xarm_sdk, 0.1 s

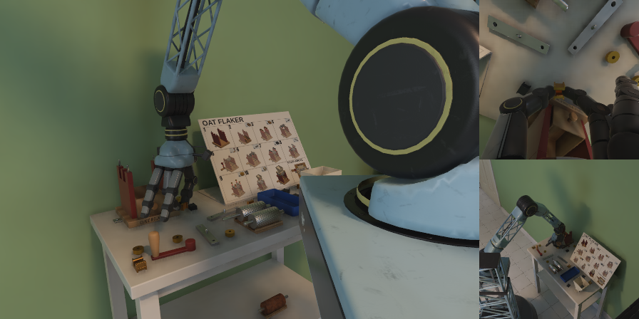R 462 -508 859, 2 0 -100, 35 94 1, 11, tips 0 -19 175, 30 109 170, 0 16 178, -30 109 169. Base. Camera 216 295 1155, 9 -97 -22, -100 -9 -4
arm.set_servo_cartesian([462.1, -508.4, 859.0, 179.5, 0.7, 159.7])
arm.set_gripper_position(62)
arm.move_thumb(0.0, -18.7, 174.8)
arm.move_index(30.3, 108.6, 169.8)
arm.move_middle(0.0, 15.7, 177.6)
arm.move_ring(-30.3, 108.9, 169.3)
base.move(0.0, 0.0, 0.0)

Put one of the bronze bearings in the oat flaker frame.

arm.set_servo_cartesian([474.4, -498.5, 905.5, 177.5, 1.6, 155.2])
arm.set_gripper_position(3)
arm.move_thumb(0.0, 1.7, 165.4)
arm.move_index(30.3, 106.5, 171.0)
arm.move_middle(0.0, -18.2, 159.6)
arm.move_ring(-30.3, 101.2, 174.0)
base.move(0.1, 0.0, 0.0)
